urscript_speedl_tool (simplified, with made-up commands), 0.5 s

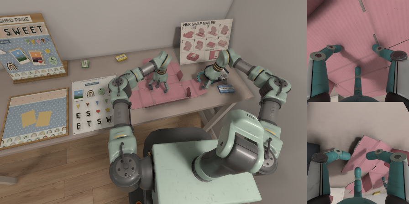R 379 784 631, -25 97 -7, -93 -26 -26, 42, tips 0 -28 133, 26 15 133, -26 15 132. L 91 804 614, 1 100 0, -96 1 -27, 82, tips 0 47 147, 42 -29 147, -42 -24 146. Base. Camera 822, 6 85 52, 100 -7 0

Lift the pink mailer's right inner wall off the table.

right: speedl(in_tool([0.000, -0.003, 0.002, 0.00, 0.00, 0.00]), a=5)
right: rq_move(177)
right: set_thumb([0.000, 0.000, 0.000])
right: set_index([0.000, 0.000, 0.000])
right: set_middle([0.000, 0.000, 0.000])
left: speedl(in_tool([0.000, 0.000, 0.000, 0.00, 0.00, 0.00]), a=5)
left: rq_move(134)
left: set_thumb([0.000, -0.003, -0.001])
left: set_index([-0.004, 0.013, -0.002])
left: set_middle([0.005, 0.001, 0.002])
set_base([0.000, 0.000, 0.000])
